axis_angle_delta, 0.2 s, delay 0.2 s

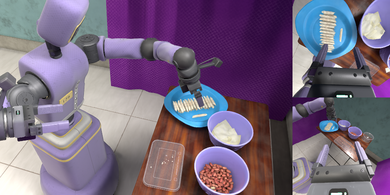R 350 -205 297, 56 79 -25, 83 -50 26, 68. L 531 200 121, 26 25 -93, 69 -72 0, 68. Camera 708 -415 718, -38 60 -70, 85 53 0

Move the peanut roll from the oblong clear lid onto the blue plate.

done
